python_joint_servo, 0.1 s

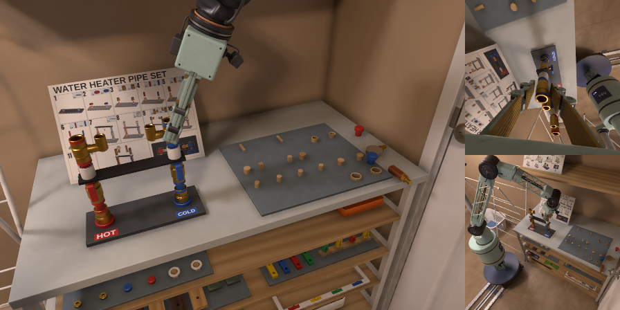R joints 17 29 98 21 69 -138, 704 -91 246, -15 39 -91, -93 -36 0, 44. Torso joints 11. Base. Camera 128 -505 623, 75 35 -55, 40 -92 -4
arm.servo_j([0.298, 0.511, 1.715, 0.359, 1.212, -2.417])
arm.gripper.move(0.044)
torso.move(0.011)
base.move(0.000, 0.000, 0.000)

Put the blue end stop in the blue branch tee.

arm.servo_j([0.311, 0.502, 1.670, 0.348, 1.267, -2.408])
